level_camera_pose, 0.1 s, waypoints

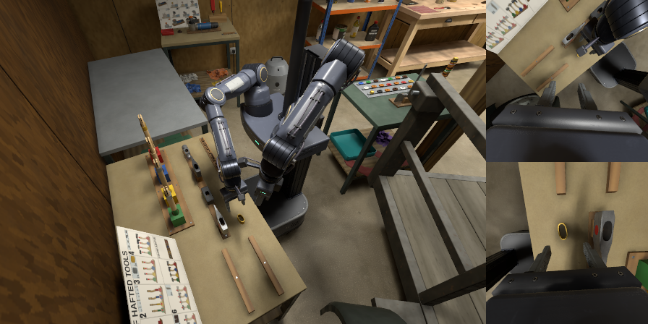R -37 921 563, 7 99 -13, -87 0 -49, 64. L 55 664 443, -17 98 5, 32 0 95, 43. Base. Camera 1746, 0 74 67, 100 1 0
R491730391507599487413500451064 L514666361483598505532500595043 B500500500

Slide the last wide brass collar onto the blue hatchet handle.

R496734387508599489417500444064
